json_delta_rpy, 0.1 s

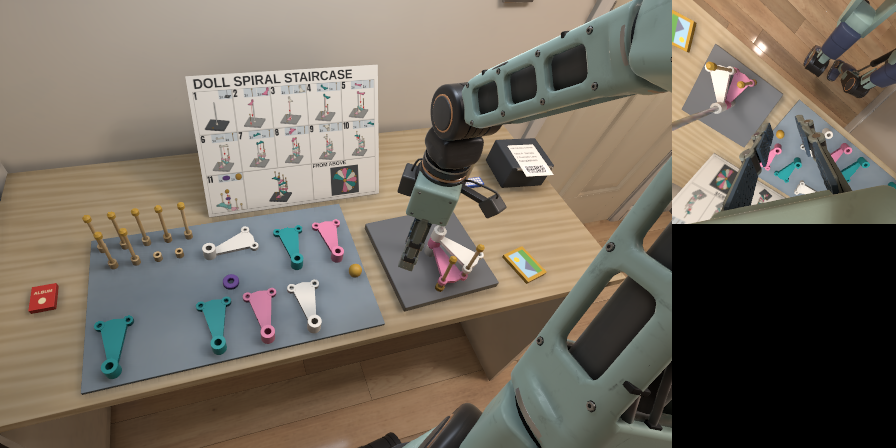R 353 -218 195, 0 0 -100, -67 74 0, 42. Base. Camera 62 152 770, 52 -37 -77, -47 -88 10

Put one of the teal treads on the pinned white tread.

{"arm": {"position": {"x": 4.5, "y": 27.1, "z": -7.6}, "rotation": {"roll": 0.0, "pitch": 0.0, "yaw": 6.2}}}
